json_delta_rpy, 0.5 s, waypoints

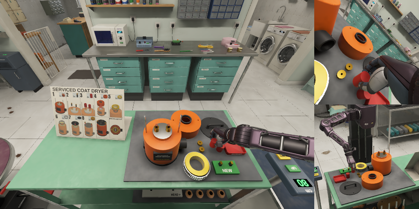R 461 -325 95, 0 0 -100, 100 2 0, 22, tips 13 21 104, 20 56 106, 4 55 105, -8 36 47, -18 35 43. Base. Camera 134 -10 653, 75 -6 -66, -8 -100 0

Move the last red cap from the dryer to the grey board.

{"arm": {"position": {"x": -2.5, "y": -7.2, "z": -18.5}, "rotation": {"roll": 0.0, "pitch": -0.4, "yaw": -0.7}, "grip": 0.09, "thumb": {"thumb_x": 1.0, "thumb_y": 18.0, "thumb_z": -5.0}, "index": {"index_x": -2.0, "index_y": -13.0, "index_z": -4.0}, "middle": {"middle_x": 1.0, "middle_y": -7.0, "middle_z": -3.0}, "ring": {"ring_x": -0.1, "ring_y": 0.1, "ring_z": -0.2}, "little": {"little_x": 0.6, "little_y": -0.7, "little_z": 0.6}}}
